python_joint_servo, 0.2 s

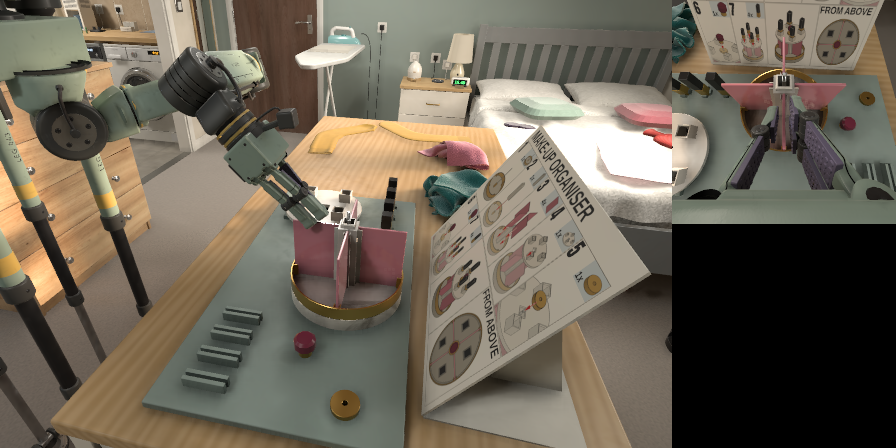R joints -52 98 74 131 115 90 -80, 722 -89 167, 68 1 -74, 1 -100 0, 13. Torso joints 618. Base. Camera 860 -587 458, -17 84 -52, 98 21 1
arm.servo_j([-0.900, 1.716, 1.289, 2.294, 2.012, 1.568, -1.402])
arm.gripper.move(0.013)
torso.move(0.618)
base.move(0.000, 0.000, 0.000)

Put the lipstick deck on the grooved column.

arm.servo_j([-0.936, 1.746, 1.186, 2.243, 1.859, 1.604, -1.314])
arm.gripper.move(0.046)
